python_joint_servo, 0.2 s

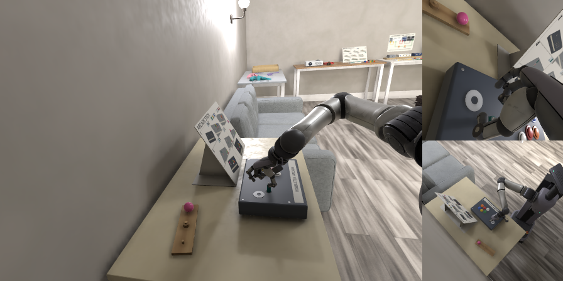R joints 149 89 22 133 47 82 -88, 408 -315 100, 0 0 -100, 74 -68 0, 30, tips 12 10 91, 13 69 91, 5 36 62, -8 34 55. Torso joints 743. Base. Camera 542 379 553, 3 -93 -37, -100 0 -9
arm.servo_j([2.606, 1.547, 0.377, 2.329, 0.821, 1.440, -1.537])
arm.gripper.move(0.030)
arm.move_thumb(0.012, 0.010, 0.091)
arm.move_index(0.013, 0.069, 0.091)
arm.move_middle(0.005, 0.036, 0.062)
arm.move_ring(-0.008, 0.034, 0.055)
torso.move(0.743)
base.move(0.000, 0.000, 0.000)

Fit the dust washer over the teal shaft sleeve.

arm.servo_j([2.603, 1.539, 0.375, 2.328, 0.822, 1.434, -1.530])
arm.gripper.move(0.031)
arm.move_thumb(0.012, 0.009, 0.090)
arm.move_middle(0.005, 0.037, 0.063)
